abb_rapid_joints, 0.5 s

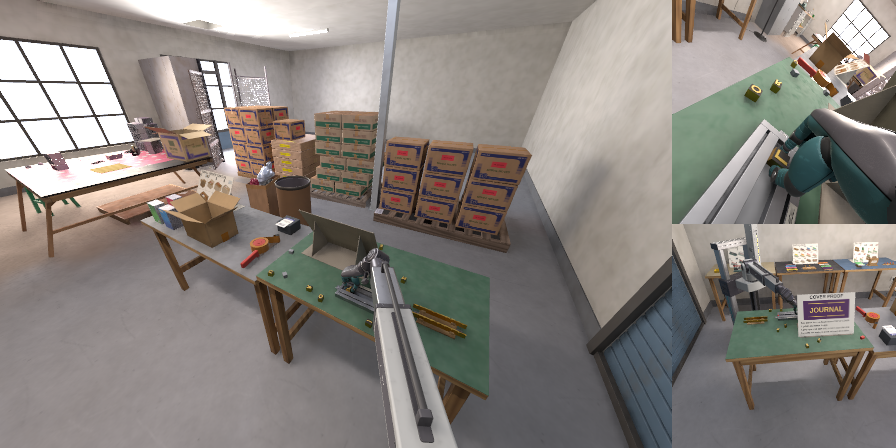R joints 18 85 158 35 -70 -72, 722 -107 26, 0 0 -100, 70 72 0, 1, tips 16 30 122, 16 60 122, 7 32 70, -8 29 64, -17 31 57. Torso joints 582. Base. Camera 41 146 786, 83 -23 -51, -27 -96 0
MoveAbsJ [18.1,85.0,158.1,35.1,-70.3,-71.7], vmax, fine, tool0;
g_MoveTo 1.4;
Set_thumb [15.8,29.8,122.4];
Set_index [16.0,60.2,121.9];
Set_middle [7.1,32.3,69.7];
Set_ring [-7.7,28.6,64.3];
Set_little [-17.0,30.7,56.6];
Set_torso [581.9];
Set_base [0.0,0.0,0.0];

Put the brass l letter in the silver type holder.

MoveAbsJ [18.1,85.0,157.8,35.1,-70.4,-71.7], vmax, fine, tool0;
g_MoveTo 8.6;
Set_thumb [16.2,24.2,121.9];
Set_index [15.5,66.8,122.7];
Set_middle [7.1,31.8,70.4];
Set_ring [-8.0,28.6,65.8];
Set_little [-17.4,30.6,58.4];
Set_base [0.1,0.2,0.0];
